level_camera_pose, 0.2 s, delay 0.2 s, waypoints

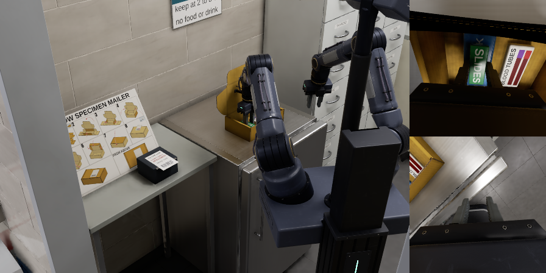R 450 979 1803, -2 98 20, 99 0 13, 34. L 174 1091 1837, 0 100 0, 72 0 70, 31. Base. Camera 1122, -1 53 85, 100 2 0
R612745701498598520599500513034 L544773709500600500572500570031 B500500500

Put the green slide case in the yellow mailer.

L544773709500600501572499569028
